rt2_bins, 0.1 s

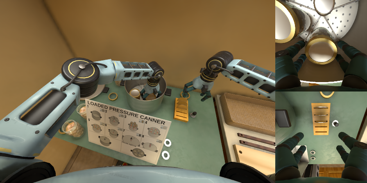R 450 -315 223, 0 0 -100, -28 -96 0, 79, tips 18 -47 131, 19 47 131, -19 47 131, -19 -47 131. L 489 -82 145, 0 0 -100, 34 -94 0, 72, tips 20 44 130, 19 -44 131, -19 -45 131, -19 44 131. Base. Head 0 53. Camera 129 -2 683, 60 0 -80, 0 -100 0

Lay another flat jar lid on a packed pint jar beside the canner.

0 128 128 128 128 128 128 74 128 128 128 128 128 128 128 128 128 128 128 128 128 128 128 128 128 128 82 128 128 128 128 128 128 128 128 128 128 128 128 128 128 128 128 128
